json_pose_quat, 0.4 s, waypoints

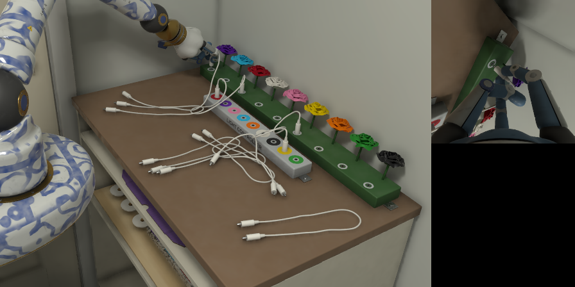R 708 320 917, 76 10 -64, 64 4 77, 17, tips 0 28 102, 11 -1 143, -10 -1 142. Base. Camera -67 -922 1585, 45 70 -55, 85 -52 4
{"arm": {"position": [0.708, 0.320, 0.917], "rotation": [0.273, 0.611, 0.669, 0.324], "gripper": 0.017, "thumb": [0.000, 0.028, 0.102], "index": [0.011, -0.001, 0.143], "middle": [-0.010, -0.001, 0.142]}, "base": [0.000, 0.000, 0.000]}

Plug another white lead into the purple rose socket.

{"arm": {"position": [0.707, 0.321, 0.906], "gripper": 0.013, "index": [-0.007, -0.003, 0.133], "middle": [0.008, -0.002, 0.132]}}
